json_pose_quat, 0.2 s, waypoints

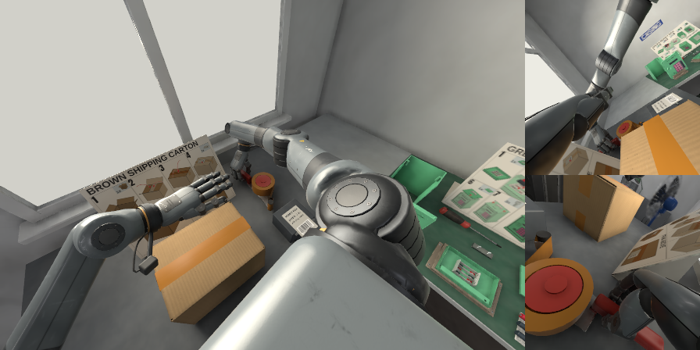R 569 -398 32, -15 -14 -98, -9 99 -13, 16, tips 18 29 123, 25 62 124, 6 62 125, -14 60 122. L 391 -128 245, 3 -44 -90, -5 90 -44, 28, tips 58 -103 74, 33 -142 97, 6 -153 101, -22 -144 97. Base. Head -45 48. Camera 106 -56 674, 47 -47 -74, -71 -71 0
{"right": {"position": [0.569, -0.398, 0.032], "rotation": [0.076, 0.038, -0.994, 0.068], "gripper": 0.016, "thumb": [0.018, 0.029, 0.123], "index": [0.025, 0.062, 0.124], "middle": [0.006, 0.062, 0.125], "ring": [-0.014, 0.060, 0.122]}, "left": {"position": [0.391, -0.128, 0.245], "rotation": [0.008, -0.029, 0.974, -0.224], "gripper": 0.028, "thumb": [0.058, -0.103, 0.074], "index": [0.033, -0.142, 0.097], "middle": [0.006, -0.153, 0.101], "ring": [-0.022, -0.144, 0.097]}, "base": [0.000, 0.000, 0.000], "head": [-0.783, 0.837]}

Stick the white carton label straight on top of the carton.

{"right": {"position": [0.570, -0.399, 0.032], "rotation": [0.073, 0.037, -0.994, 0.070], "gripper": 0.004, "thumb": [0.018, 0.028, 0.123], "index": [0.025, 0.063, 0.124], "middle": [0.006, 0.063, 0.125], "ring": [-0.014, 0.061, 0.122]}, "left": {"position": [0.391, -0.127, 0.245], "middle": [0.006, -0.152, 0.102]}}
